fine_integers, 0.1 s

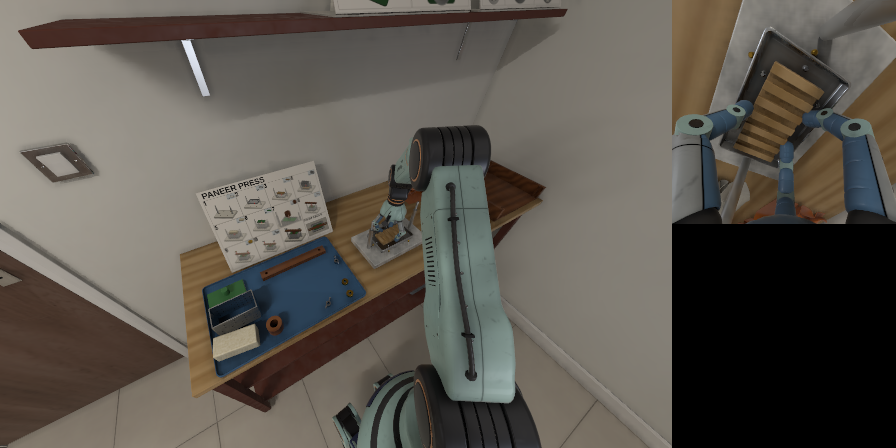R 461 -316 57, -1 0 -100, 100 0 -1, 56, tips 0 -47 147, 24 18 145, -25 19 145. Base. Camera 42 169 712, 61 -35 -71, -50 -86 0
46055,-31627,5739,-22129,-22218,84,5650,0,-4700,14663,2375,1847,14474,-2543,1886,14456,0,0,0

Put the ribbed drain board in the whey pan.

46057,-31645,5229,-22138,-22213,78,4146,0,-3240,14431,2375,848,14374,-2485,993,14323,-2,15,0
